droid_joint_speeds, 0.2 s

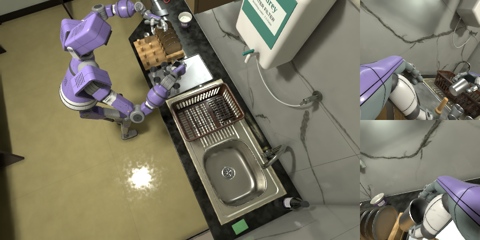R joints 55 34 -6 102 68 -68 44, 580 -160 1065, 8 83 -56, 100 -9 1, 46, tips 14 15 124, 24 76 125, 6 76 126, -10 43 56. L joints 81 55 -55 86 132 -43 1, 571 132 1080, -17 -87 -46, -95 27 -17, 64, tips 14 -7 125, 23 -86 125, 7 -86 125, -10 -40 66. Torso joints 448. Base. Camera 288 -969 2293, 12 33 -94, 92 -39 -2

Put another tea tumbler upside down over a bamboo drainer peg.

[-0.20, -0.30, 0.15, -0.01, 0.32, 0.30, -0.08, 0.67, 0.000, 0.000, 0.000, 0.000, 0.000, 0.000, 0.000, 0.000, 0.000, 0.000, 0.000, 0.000, -0.18, -0.15, 0.02, 0.15, 0.15, 0.52, 0.43, 0.33, 0.000, 0.000, 0.000, 0.000, 0.000, 0.000, 0.000, 0.000, 0.000, 0.000, 0.000, 0.000, 0.000, 0.000, 0.000, 0.00]
